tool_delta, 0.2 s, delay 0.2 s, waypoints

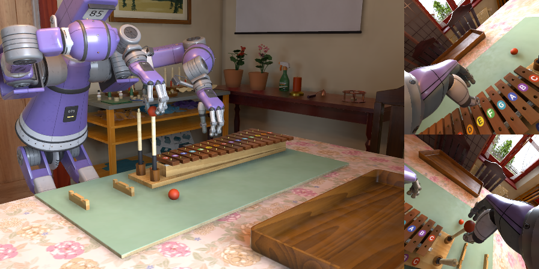R -140 200 1180, 0 100 0, 68 0 -73, 43, tips 15 18 125, 23 76 125, 6 75 125, -10 40 66. L 24 296 1312, -1 100 0, -56 0 83, 36, tips 15 -22 125, 24 -73 126, 6 -72 125, -10 -40 66. Base. Camera 448, 0 23 97, 100 0 0

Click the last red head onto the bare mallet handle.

R494502473499500500502t500499500i500501500m499500500r500500500 L500500500501501500499t500500500i500500500m500500500r500500500 B500500500
